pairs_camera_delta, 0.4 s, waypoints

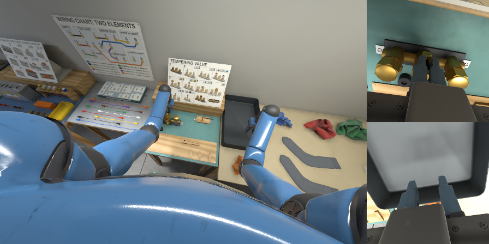R 448 59 820, 0 50 87, 98 16 -9, 36. L -114 -87 957, 1 50 87, 98 16 -10, 8. Base. Head 11 60. Camera 882, 0 -50 -87

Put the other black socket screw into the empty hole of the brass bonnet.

R: position x=+0 y=+0 z=+0 | L: position x=+0 y=+5 z=+8 rotation rx=+0.1 ry=+0.0 rz=+0.0 grip=+15 | base forward=+0 left=+0 turn_left=+0.0 | head pan=-0.1 tilt=+0.0
